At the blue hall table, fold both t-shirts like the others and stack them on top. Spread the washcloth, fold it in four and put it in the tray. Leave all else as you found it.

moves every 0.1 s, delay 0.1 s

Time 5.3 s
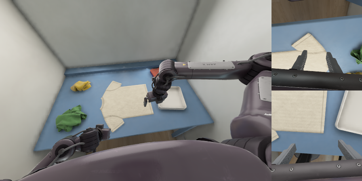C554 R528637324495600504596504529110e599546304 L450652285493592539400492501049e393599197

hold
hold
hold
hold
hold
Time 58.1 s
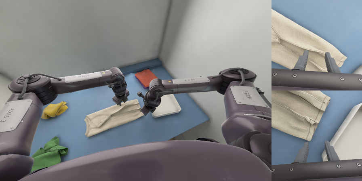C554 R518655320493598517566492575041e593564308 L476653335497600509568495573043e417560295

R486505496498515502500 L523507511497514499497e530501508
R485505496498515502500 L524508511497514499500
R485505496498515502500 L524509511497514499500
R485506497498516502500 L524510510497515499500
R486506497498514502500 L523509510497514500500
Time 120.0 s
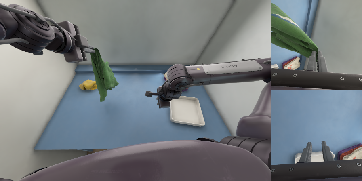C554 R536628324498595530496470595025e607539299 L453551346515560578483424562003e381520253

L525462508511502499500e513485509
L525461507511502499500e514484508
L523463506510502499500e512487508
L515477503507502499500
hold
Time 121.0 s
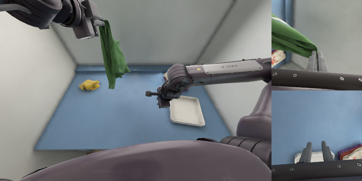C554 R536628324498595530496470595025e607539299 L468529352521542589483412545003e388512258

hold
hold
hold
hold
L499499498
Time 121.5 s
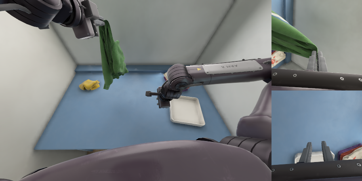C554 R536628324498595530496470595025e607539299 L468529352521542589483412545003e388512258

hold
hold
hold
hold
hold
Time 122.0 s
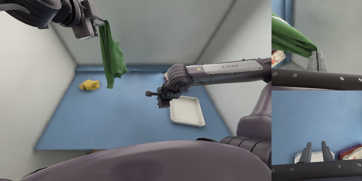C554 R536628324498595530496470595025e607539299 L468529352521542589483412545003e388512258

hold
hold
hold
hold
hold
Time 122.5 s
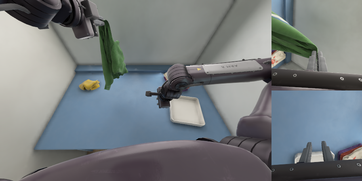C554 R536628324498595530496470595025e607539299 L468529352521542589483412545003e388512258

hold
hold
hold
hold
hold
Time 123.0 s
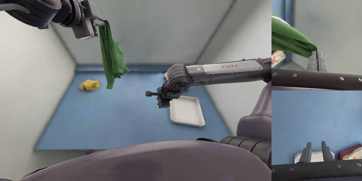C554 R536628324498595530496470595025e607539299 L468529352521542589483412545003e388512258

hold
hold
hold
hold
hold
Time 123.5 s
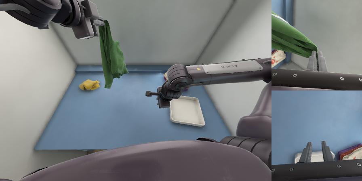C554 R536628324498595530496470595025e607539299 L468529352521542589483412545003e388512258

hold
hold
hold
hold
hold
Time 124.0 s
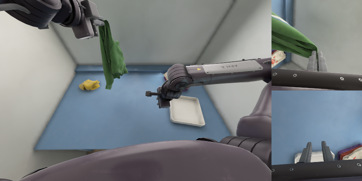C554 R536628324498595530496470595025e607539299 L468529352521542589483412545003e388512258

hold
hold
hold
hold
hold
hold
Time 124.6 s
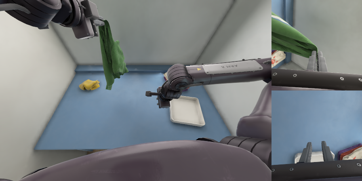C554 R536628324498595530496470595025e607539299 L468529352521542589483412545003e388512258

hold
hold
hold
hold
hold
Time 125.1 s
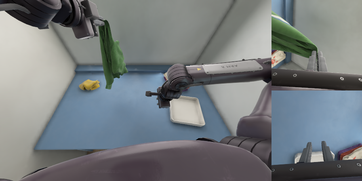C554 R536628324498595530496470595025e607539299 L468529352521542589483412545003e388512258

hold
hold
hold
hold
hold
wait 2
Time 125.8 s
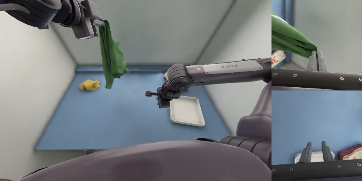C554 R536628324498595530496470595025e607539299 L468529352521542589483412545003e388512258

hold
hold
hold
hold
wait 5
R496489513505500504530
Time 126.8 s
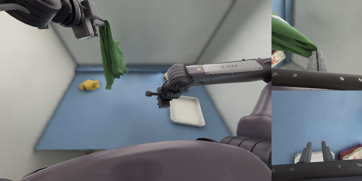C554 R536628324498595530496470595025e607539299 L468529352521542589483412545003e388512258

R492478527511500508500
R491474531513499509500
R491475529513498509500
R490476527513499510500
R490477524513499510500
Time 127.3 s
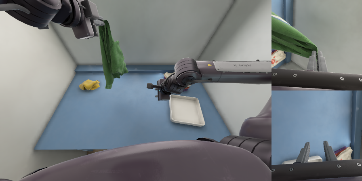C554 R532619337486588545500454589042e613539293 L468529352521542589483412545003e388512258

R491480519513499510500
R492482514513498510500
R493484508512494507500
R493486504511490504500
R492486503510488503500
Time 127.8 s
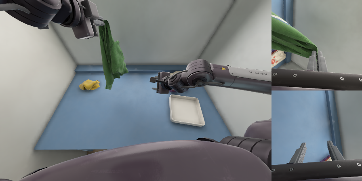C554 R528608347469571563505435576055e621544282 L468529352521542588483412545003e388512258

R492487503510488503500
R491487502511488503500 L499500499
R491487501511488502500
R491488500511488502500
R491489500511488503500
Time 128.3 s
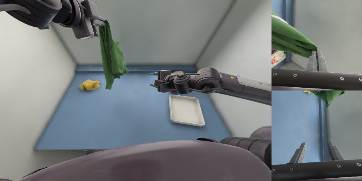C554 R523601349451557566493422562055e626549271 L468529352521542588483412545003e388512258

R490489500510488503500
R490489500510488502500
R490490499511488502500
R489490498511488503500
R489492497510488503500
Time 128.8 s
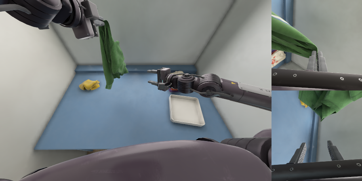C554 R518596349434541563485411542055e627550266 L468529352521542589483412545003e388512258

R489492496510488502500
R489493496511488502500
R488494496511488502500
R488496496510488502500
R489497496509489502500
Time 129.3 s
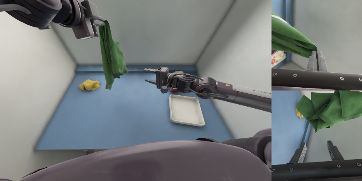C554 R512592348419526553482404520055e627551268 L468529352521542589483412545003e388512258

R493498496506493502500
hold
hold
hold
hold
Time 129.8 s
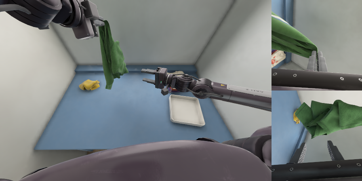C554 R509591347413520546483402509055e626551271 L468529352521542589483412545003e388512258

hold
hold
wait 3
R497494499495502504496e499497505 L500499501500499500500
R494489499491505508500e499497505 L501499504500498500500
R493488498489506509500e499499505 L502499506500497500500
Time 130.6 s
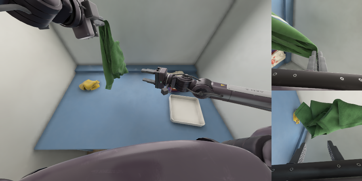C554 R509591347414519546485402513055e626551271 L468529352520542589483412545003e388512259

R493489498489506510500e498500506 L502500506501497500500
R494488498489505510496 L502499506501498500500
R493489498489505509500 L502499505500498500500
R493489498489506509496 L501498505500497500500
R493489499489506510500 L501499506
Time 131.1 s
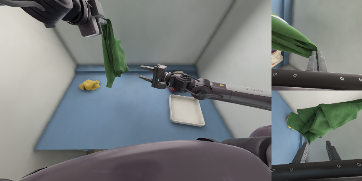C554 R505585347416515552505406534047e625550272 L469529356516542589481412544003e392509262

R493490499490506510496 L501499506501498500500
R492490498490505509500 L502500505501498500500
R492490499489505509496 L501499505500497500500
R493490499489506510500 L501499506500497500500
R492490498489506510500 L502499506500498500500
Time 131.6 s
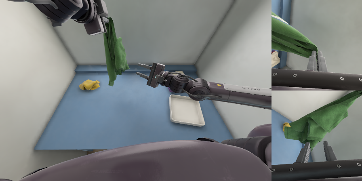C554 R502579347419511558526418551035e624550276 L470529360512542590479412543003e396508266

R492491498490506509500 L502499505500498500500
R492491499491505510500 L501499505501498500500
R491491499491505512500 L501499506501497500500
R491491501491505512500 L501499506
R491491501492505511500e491497517 L502499505500498500500
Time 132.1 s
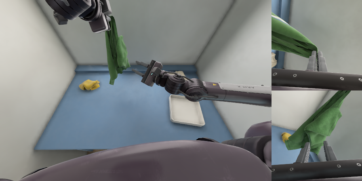C554 R497575347424508565546437562035e621550281 L471529364508542591477412542003e400506269

R491491502492505512500 L502499505500498500500
R490490502492505512500 L501499505500497500500
R490492503491505512500 L501499505
R490492504491505512500 L502499506501498499500
R489492504491505511500 L501499506501497499500
